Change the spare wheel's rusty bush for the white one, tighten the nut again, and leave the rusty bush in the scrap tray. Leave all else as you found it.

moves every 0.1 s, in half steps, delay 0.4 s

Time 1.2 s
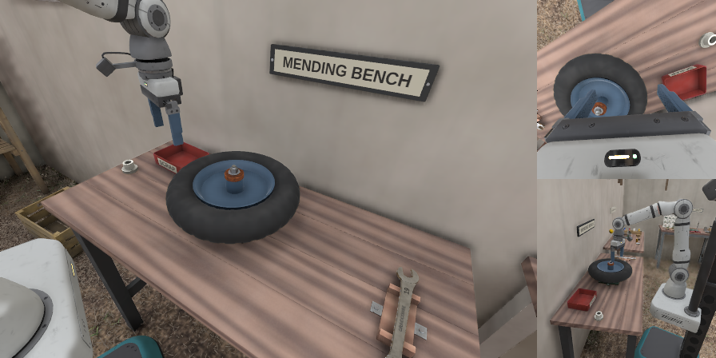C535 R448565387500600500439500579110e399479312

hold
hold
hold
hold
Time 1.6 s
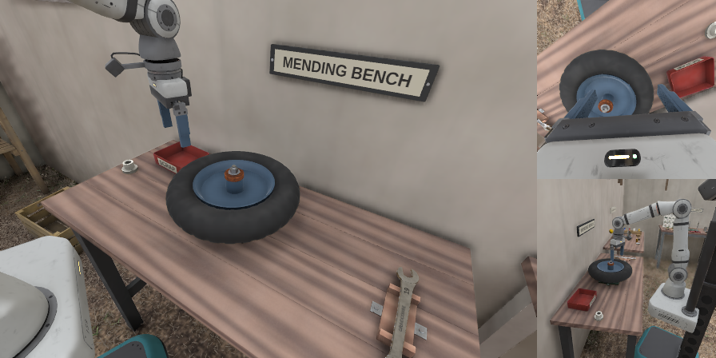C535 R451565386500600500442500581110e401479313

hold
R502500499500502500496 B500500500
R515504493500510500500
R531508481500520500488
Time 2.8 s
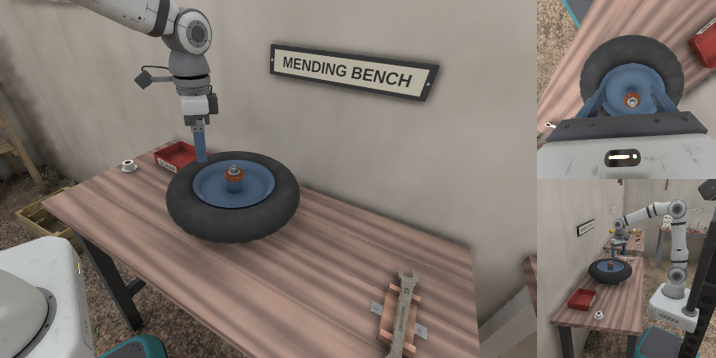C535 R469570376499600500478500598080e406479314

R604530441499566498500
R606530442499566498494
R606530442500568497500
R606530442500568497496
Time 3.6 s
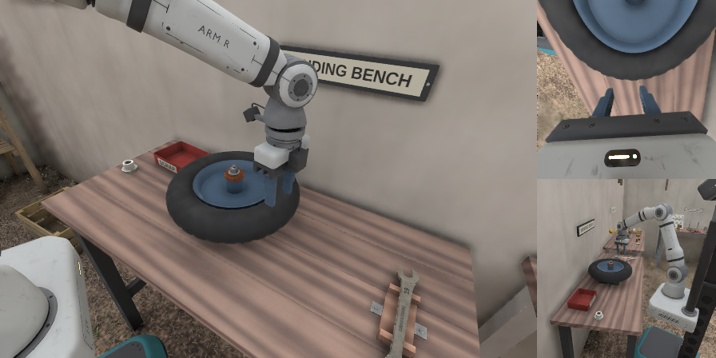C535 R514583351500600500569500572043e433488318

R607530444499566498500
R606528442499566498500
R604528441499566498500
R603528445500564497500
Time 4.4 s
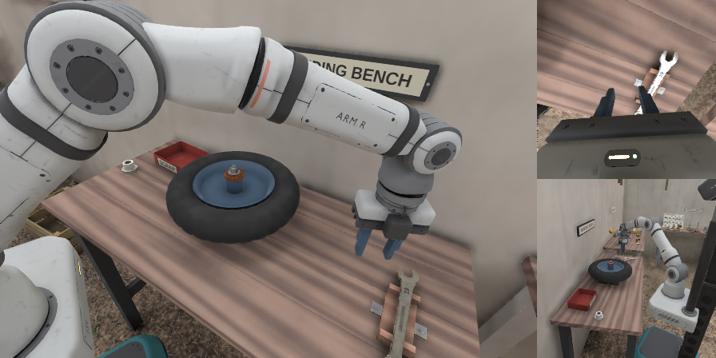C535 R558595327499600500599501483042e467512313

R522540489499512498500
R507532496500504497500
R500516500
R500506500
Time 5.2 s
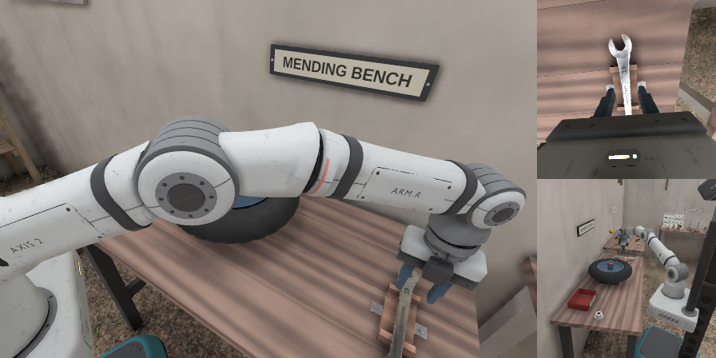C535 R576607317500600500585500448042e484537309

R498540501498500501495
R498550501
R498548501500502500490
R497540500
R499530498
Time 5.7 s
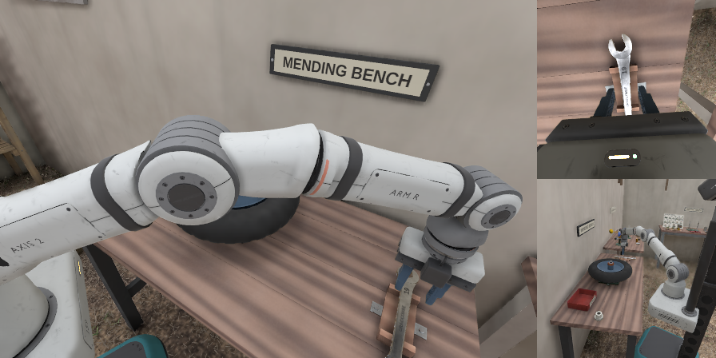C535 R576610318500600500585500448042e484537309

R500516500
hold
hold
R500498500500500500468
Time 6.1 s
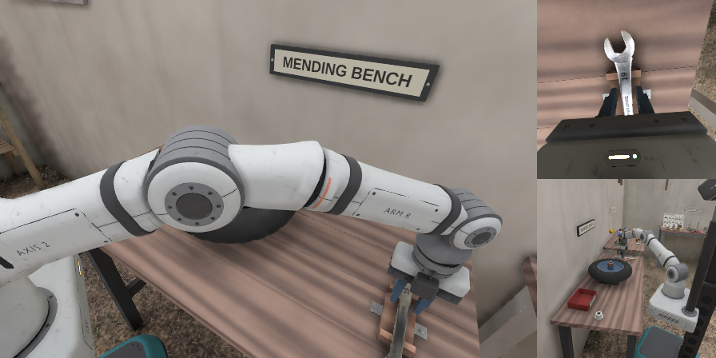C535 R575619318500600500585500447032e485540309

hold
hold
hold
hold
hold
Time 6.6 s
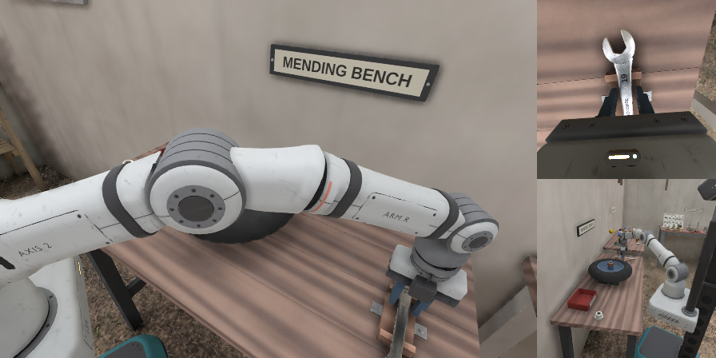C535 R575621318500600500585500447032e485541309

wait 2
R500476500
R494450502500498500500
R478420511500494500500
R458404522500488500500
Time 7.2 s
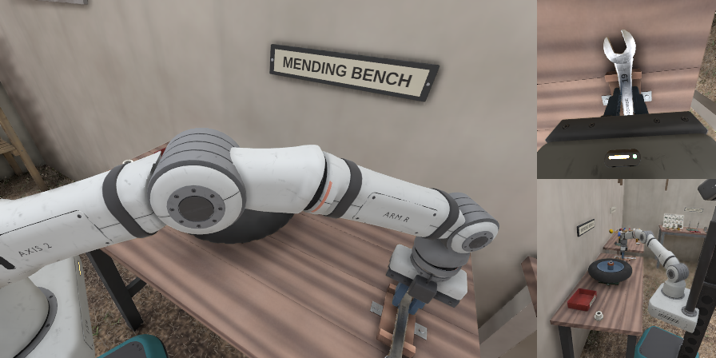C535 R575621318500600500585500447020e485541309

R445394528500484500500
R439394530500484500500
R435398534500482500500
R427402538500480503500
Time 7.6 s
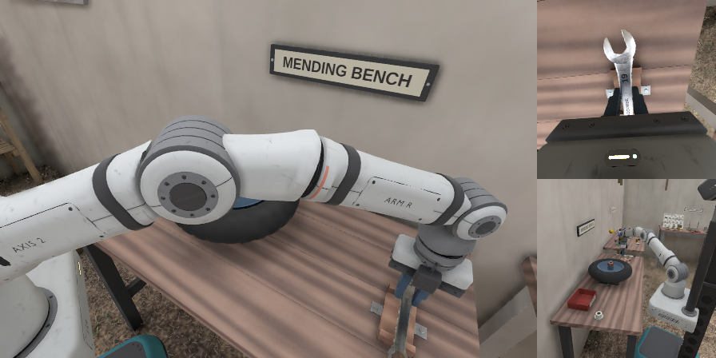C535 R574612319500600500586500449020e483535310

R417412541500478503500
R409428548500476500500
R400450553500474500500
R393468556500472503500
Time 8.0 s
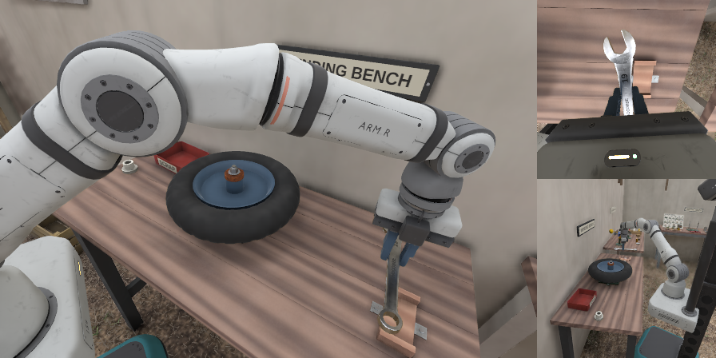C535 R561590325501600500591499460020e470516312

R389486557500470503500
R387496559500470500500
R387502559500470500500
R389506557501470502500
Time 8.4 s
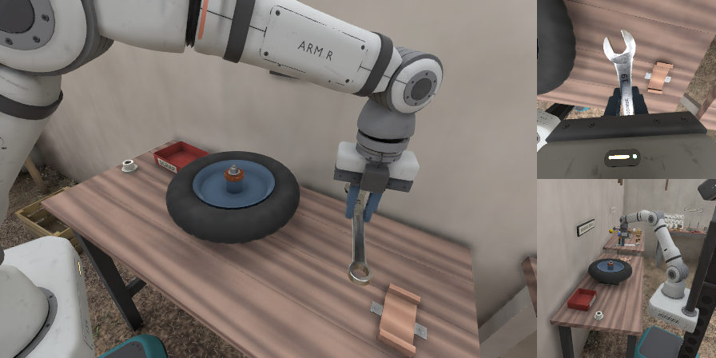C535 R542575335501600500597499476020e453499314

R390510559501470502500
R392510558501470502500
R404512550498474501500
R424516538500480500500
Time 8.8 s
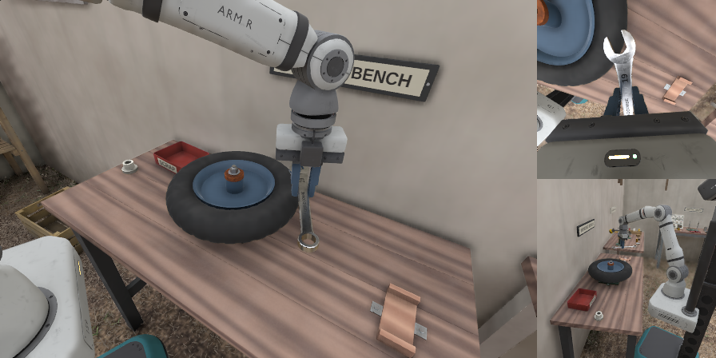C535 R519573347501600500600499498020e435488316

R457524523501488502500
R484526509
R500520503
hold
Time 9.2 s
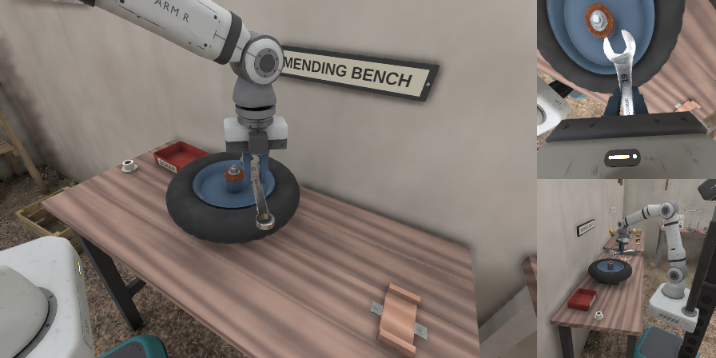C535 R496576359501600500598500519020e421483316

hold
hold
hold
R502508499
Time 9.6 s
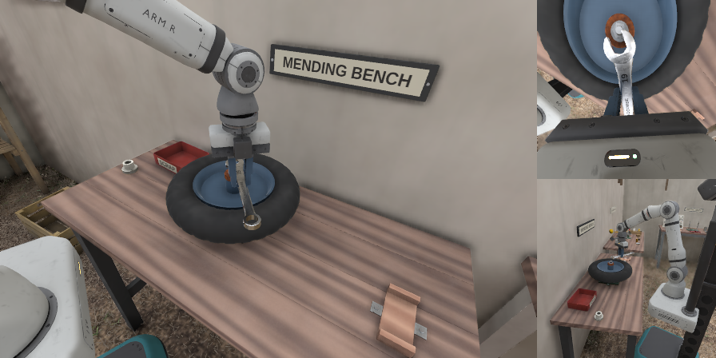C535 R491581362500600500597500525020e419483317

R504520499
R507526499
R507524499
R503518500
R501514502
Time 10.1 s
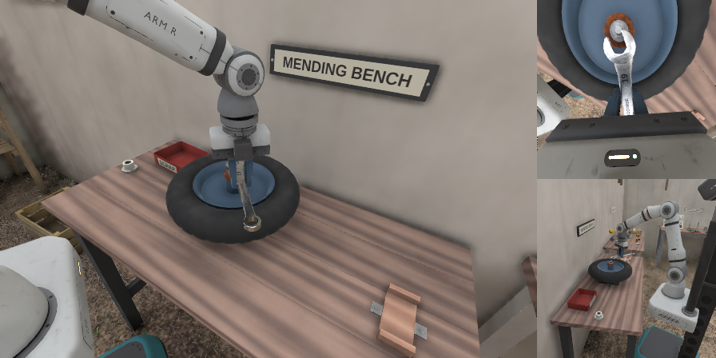C535 R491582362500600500597500524020e420483317

hold
R500502500
hold
hold
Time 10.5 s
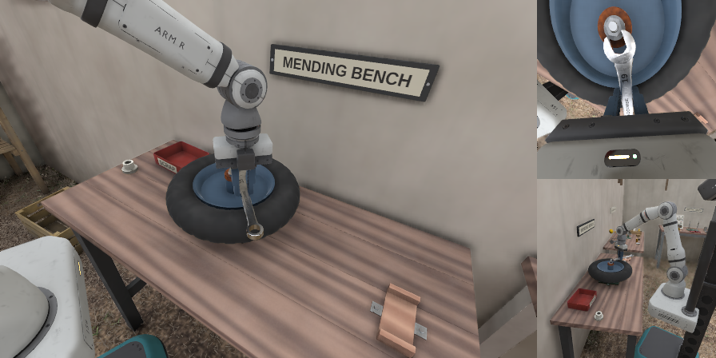C535 R492587362500600500597500524020e422484319

hold
R498498501
R497498505
R495498510
R493500514500500500500
R492500512
R493500511
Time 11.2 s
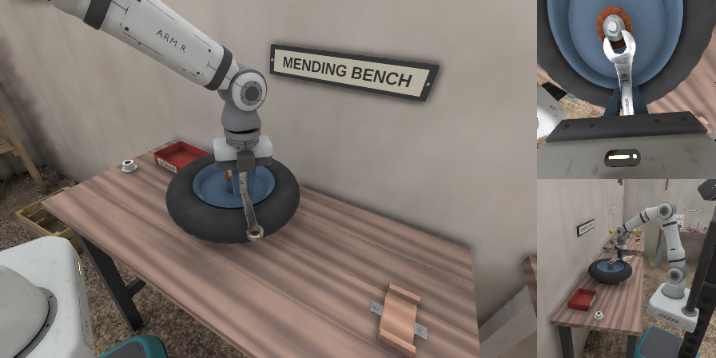C535 R492588362500600500597500524020e423484319

R495498510
R495498510
R495498510
R494500508
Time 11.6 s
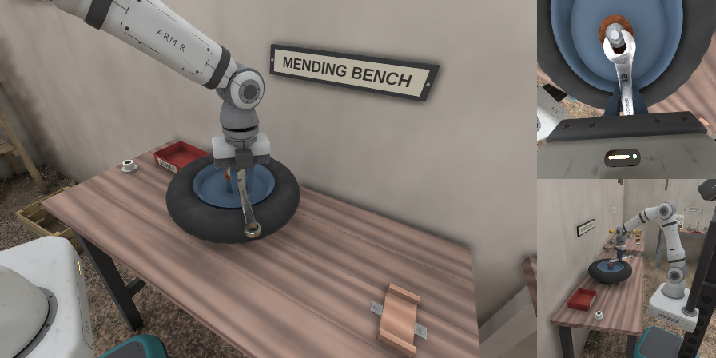C535 R491588364500600500597500524020e422484320

hold
hold
hold
R503498503500494500500
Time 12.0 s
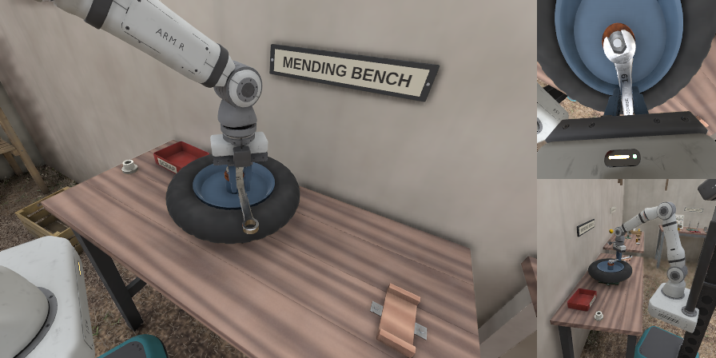C535 R490588366500600500597500524020e422484321

R507498502500488500500
R511498504500482500500
R514498504500480500500
R512498505500480497500
R511498504500484497500
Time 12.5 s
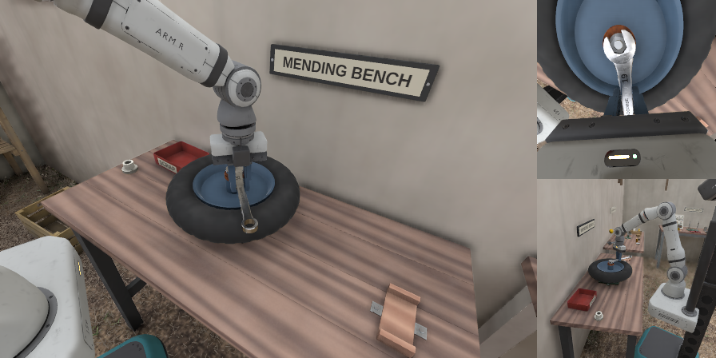C535 R489588367500600500597500524020e422484321

R508498504500488497500
hold
hold
hold
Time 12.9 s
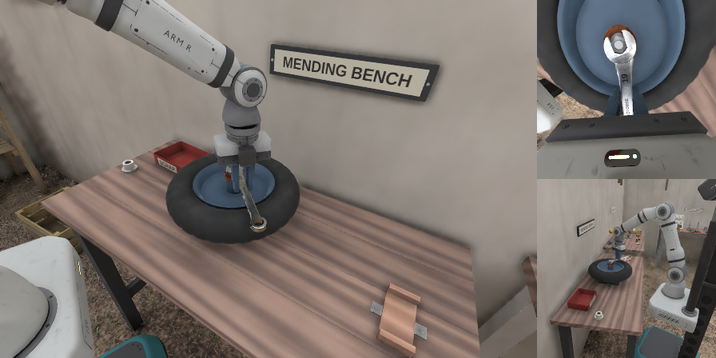C535 R491588367499600500594501534020e424485322

R507498502503490497500
R512498505503482497500
R518498509502474496500
R520498512502466496500
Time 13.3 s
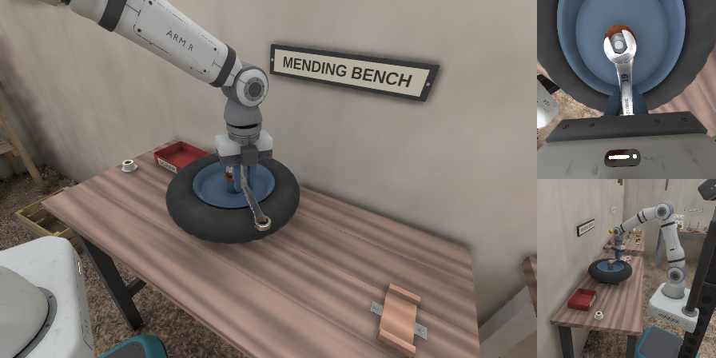C535 R492588367499600499593502537020e425485322

R523498515502460496500
R524498519502456499500
R521498519502458499500
R517498517502464499500
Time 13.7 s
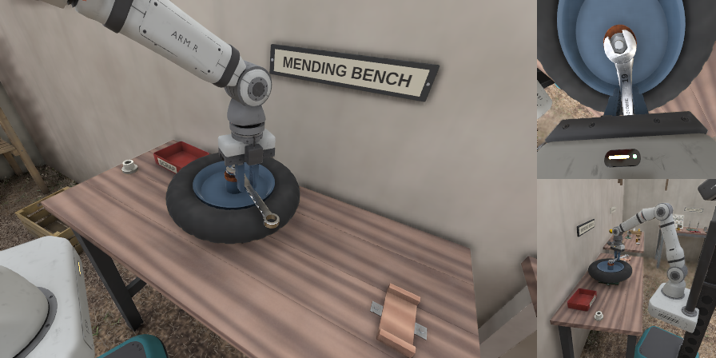C535 R494588368499600499588501548020e426486323

R512498511502476499500
R508500506502484499500
R508498501
R509498495500500500500
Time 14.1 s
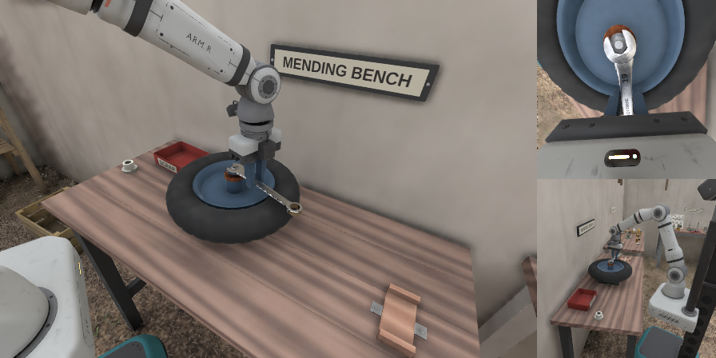C535 R498588372500600499570501572020e429488325

R514498491
R516500491
R518498490
R519494489
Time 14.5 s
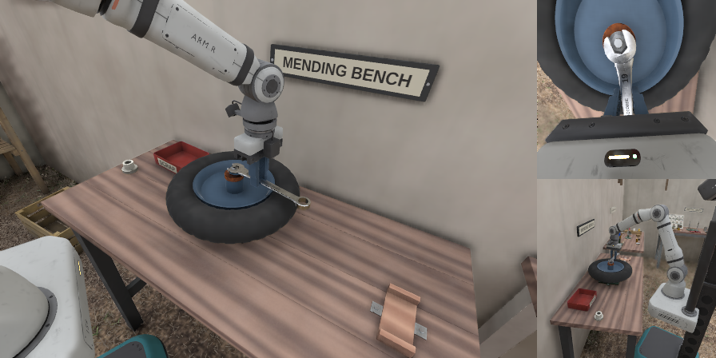C535 R500587373500600500562500578020e430489326

R522478489
R525464487500504500500
R542464472500518500500
R562472453500534500500
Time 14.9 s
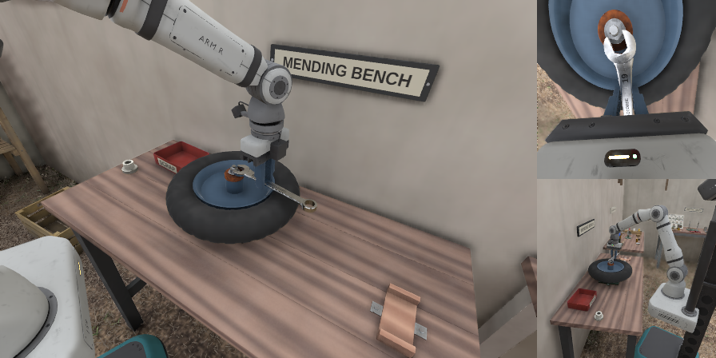C535 R504587372500600500563500578020e432490326

R582480439500546500500
R591486431499554498500
R596492427499558498500
R596496424499558498500
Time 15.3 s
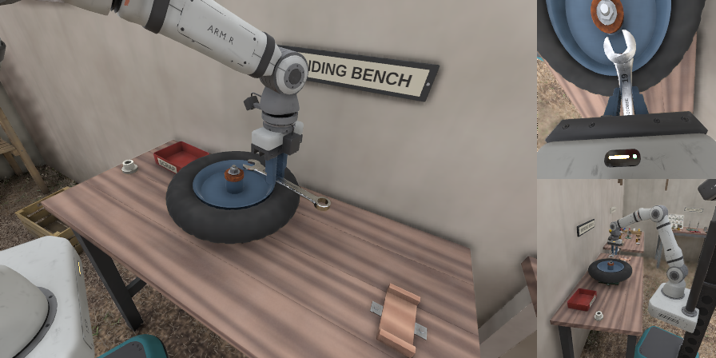C535 R511581367500600500570500572020e434490325

R596500424500558500500
R596506424500558500500
R594524428499556498500
R588542434499554498500
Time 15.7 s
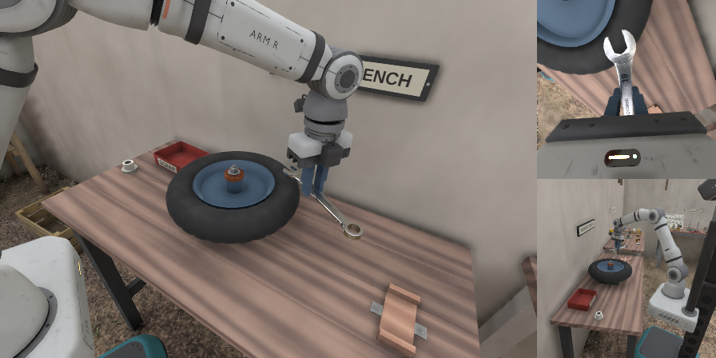C535 R530578352500600500592500539020e445495321

R579562439499550498500
R574576442500546497500
R568586448500542497500
R564588451500538500500
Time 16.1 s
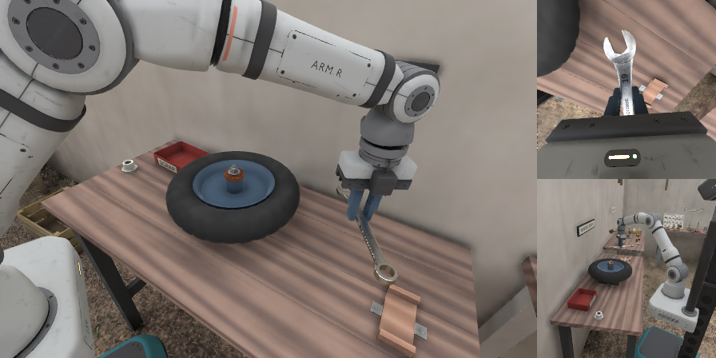C535 R551582337500600500600500498020e460506317

R558588457500534500500
R550584460500530500500
R533572474499520498500
R515560487499510498500
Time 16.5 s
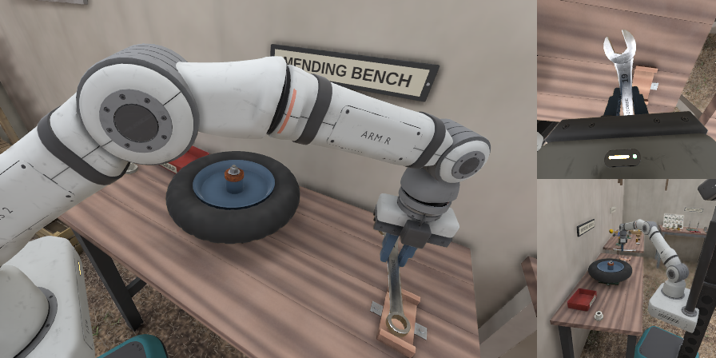C535 R566598325500600500594500465020e474521313

R503544497
R500530500
R500516500
hold
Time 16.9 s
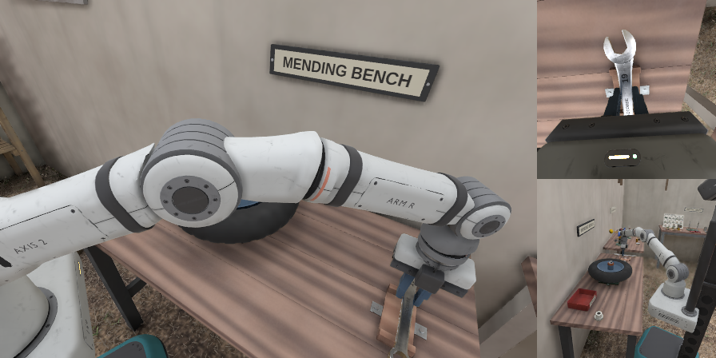C535 R575615318500600500585500448020e484538309

hold
R500500500500500500522
hold
hold
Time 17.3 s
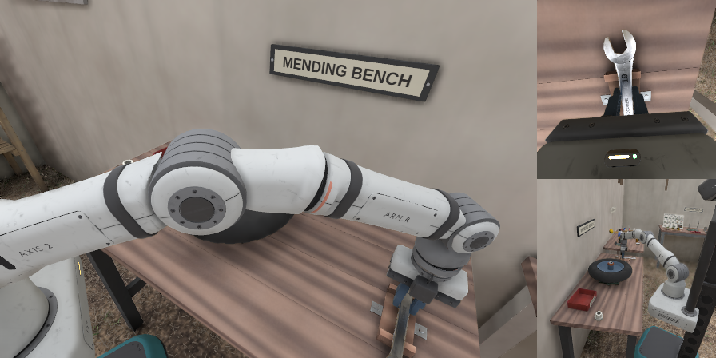C535 R576621318500600499585500448020e485542309

hold
hold
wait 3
R498486501
R498464501
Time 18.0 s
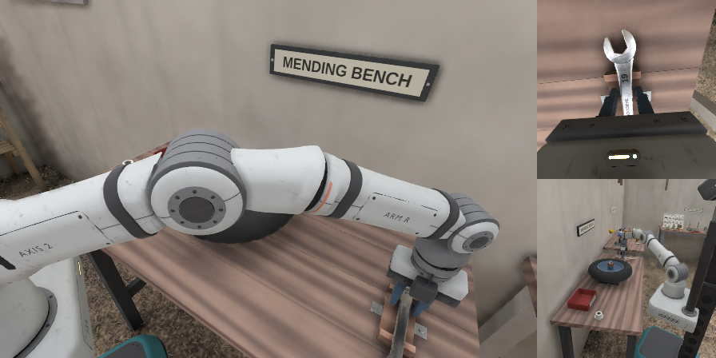C535 R576621318500600499585500448036e485542309

R491436508502498499500
R474414519500494500500
R458400531500492500500
R449396538500490500500
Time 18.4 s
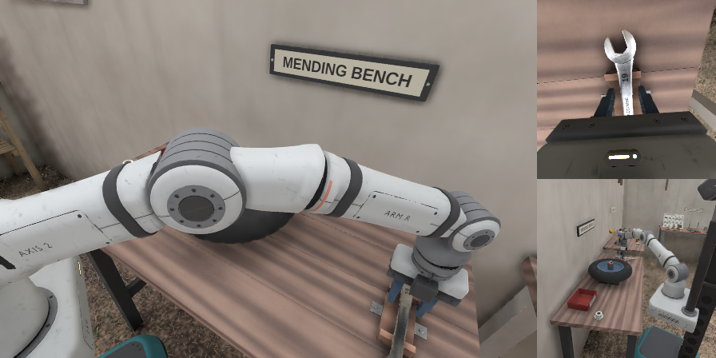C535 R576619318500600499585500448042e485541309

R441394542501488502497
R438396544501488502500
R433400548500488500500
R430408554500486500500
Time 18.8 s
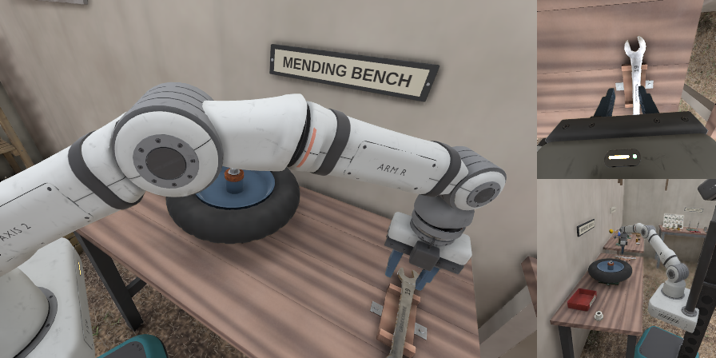C535 R569601322501600500587499451042e479529311

R421418559498484501497
R412434564500482503500
R405454570501480502500
R401470575500480500500
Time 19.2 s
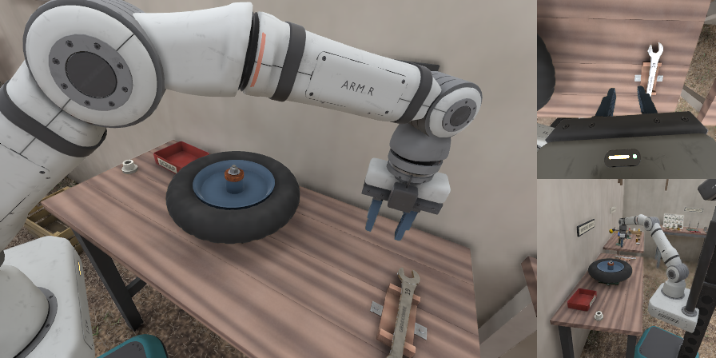C535 R556579332501600500591499459039e467512314

R399486575500480500500
R397498577501478502500
R399508575501478502500
R399516575501480502500
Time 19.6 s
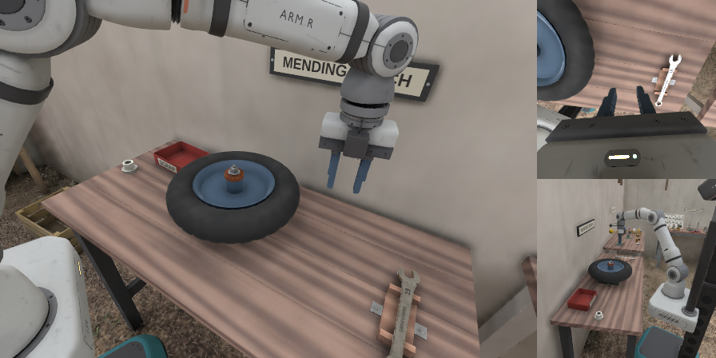C535 R537567346501600500596499472036e451498318

R399524575500480500500
R400532574500480500500
R404538573500480503500
R408542570500482503500
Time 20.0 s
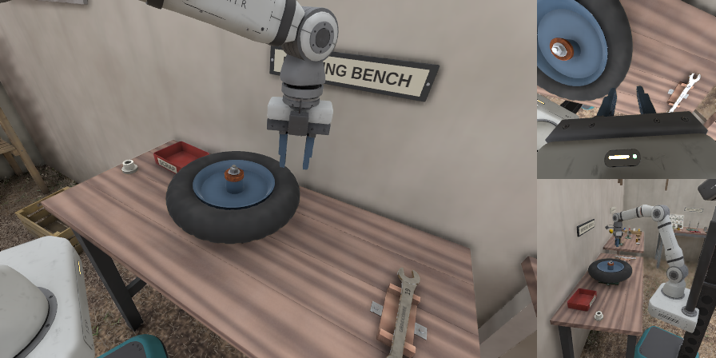C535 R515567362501600500599499488036e435490321

R421546559501484502500
R444550539503488500500
R470548520501494502500
R489540509
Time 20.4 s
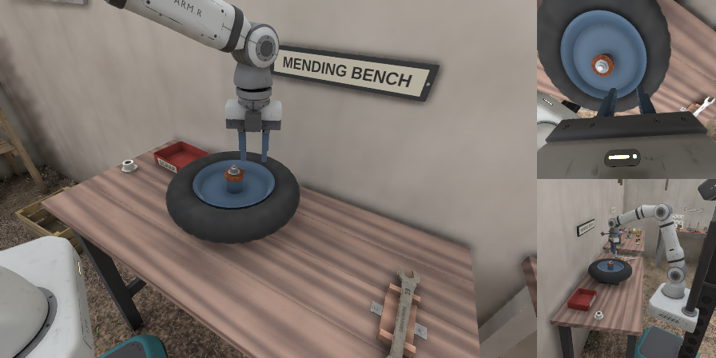C535 R494574378500600499600500502036e425486324

R497526503500500500464
hold
hold
hold
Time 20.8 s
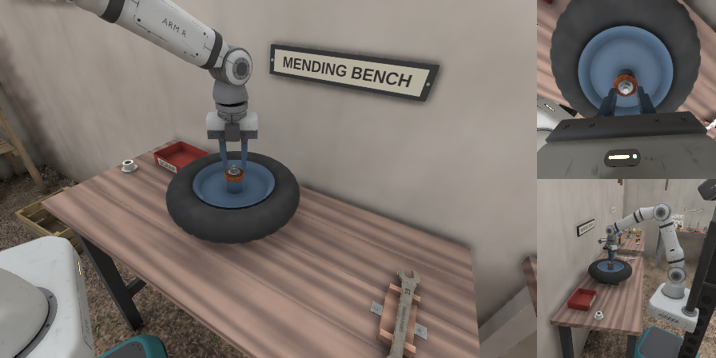C535 R484584385500600500600500510036e422486328

hold
hold
hold
hold
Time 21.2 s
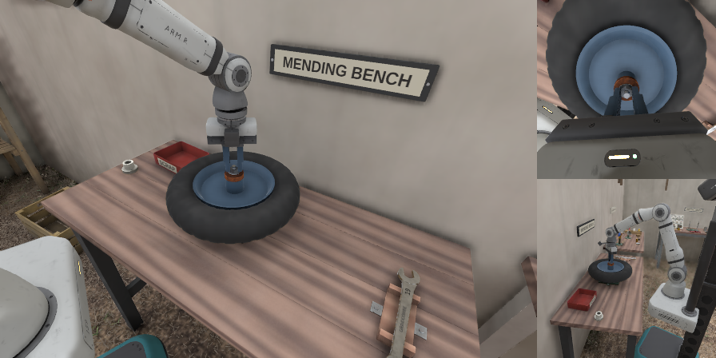C535 R484587385500600500600500510019e423487329

R500500500500462500500
R500500500500424500500
R501500502500398500500
R501500502500386500500
R501500502500378500500
R501500502500378500500
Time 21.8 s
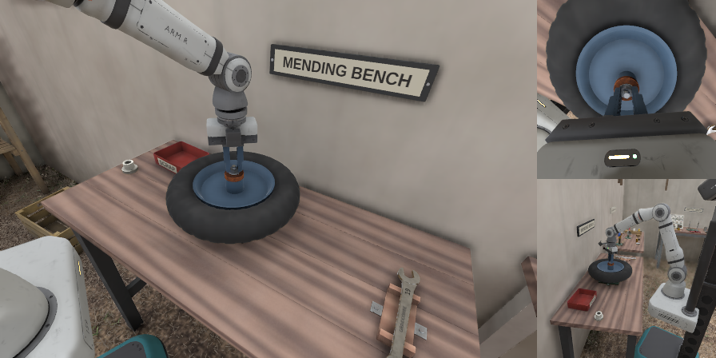C535 R484587385500600500596500527018e423487329

R501500502500378500500
R501500502502378499500
R501500502502378499500
R503500503500378500500
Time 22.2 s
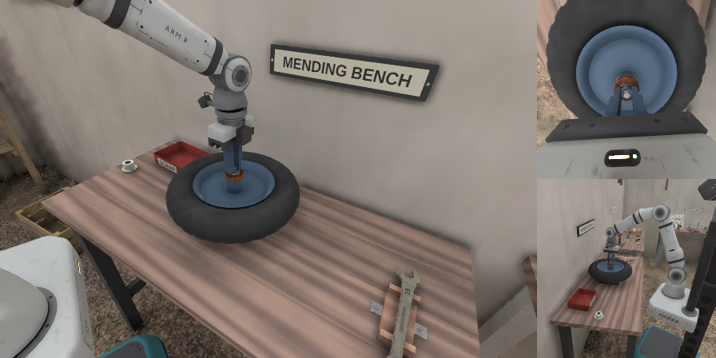C535 R484587385500600500544500590018e423487329

R503500503500378500500
R503500503502378499500
R503500503502378499500
R501500504502378499500
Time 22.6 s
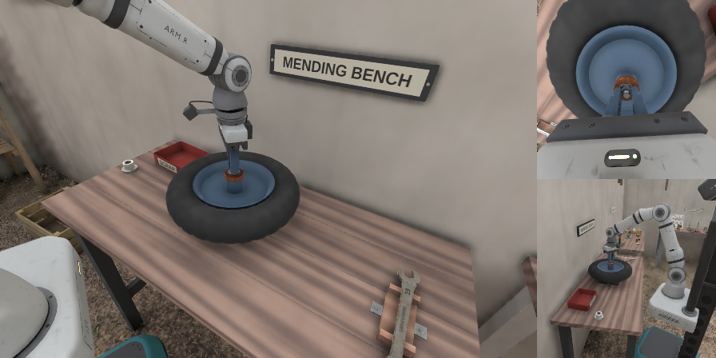C535 R484587385500600500459500591018e423487329

R501500504502378499500
R501500504502378499500
R501500504502378499500
R501500504502378499500
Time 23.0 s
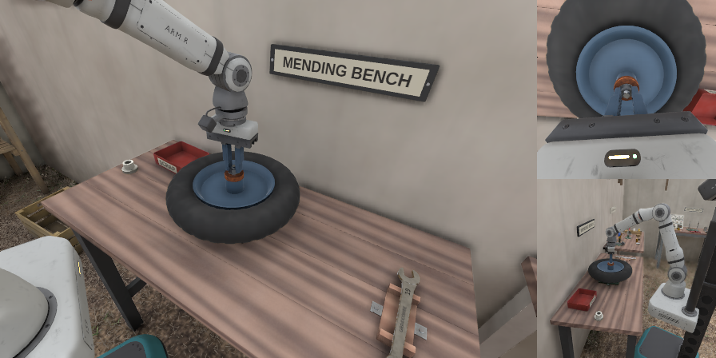C535 R484587385500600500403500525018e423487329

R500500503502378499500
R500500503500378500500
R500500503500378500500
R500500503503380500500
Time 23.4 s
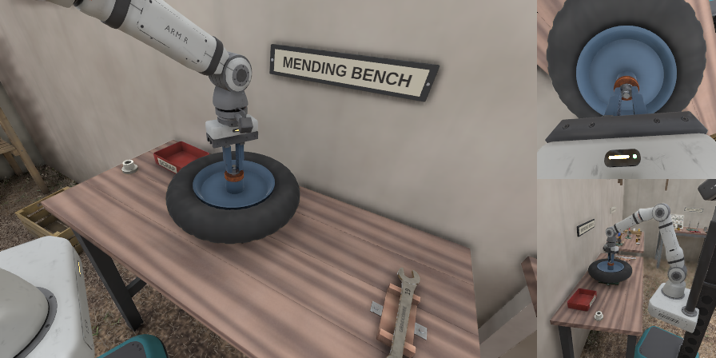C535 R484587385500600499420500441018e423487329

R500500503500390500500
R500500503500406500500
R498500501501444502500
R498500501500480500500
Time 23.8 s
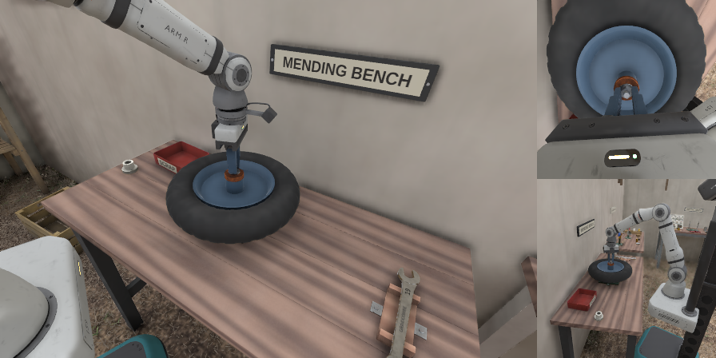C535 R484587385500600500495500400018e423487329

hold
hold
R498500501500500500513
hold
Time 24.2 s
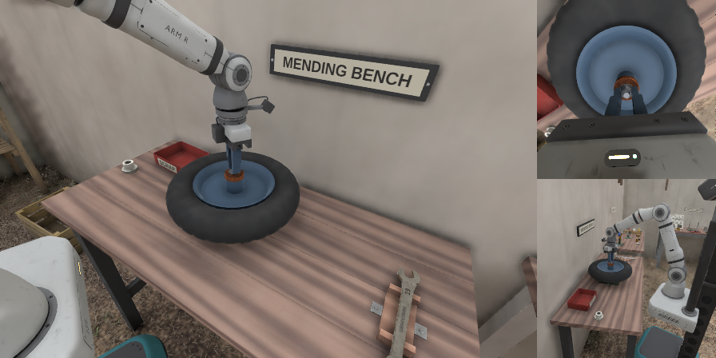C535 R484586385500600500548500412018e423487329

hold
hold
hold
hold
R500500500500508500500
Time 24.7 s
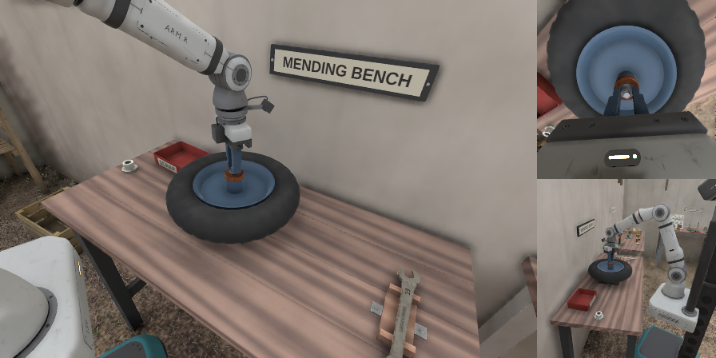C535 R484586385500600500549500413025e423487329

R502500499501544502500
R502500499501584502500
R500500497500610500500
R499498498500618500500
R500498500500620500500
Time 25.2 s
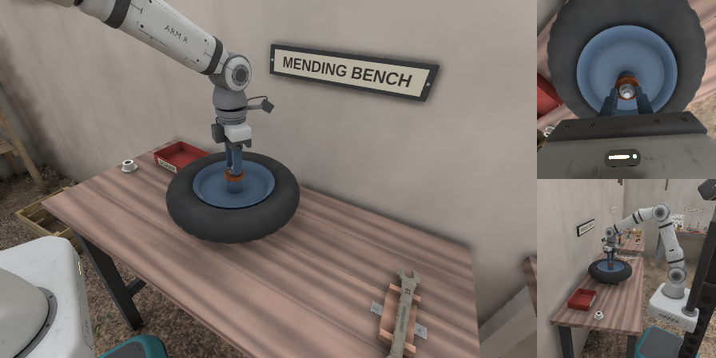C535 R484587385500600500547500412031e423487329

R500500500500622500500
R500500500500622500500
R500500500500622500500
R500500500500622500500
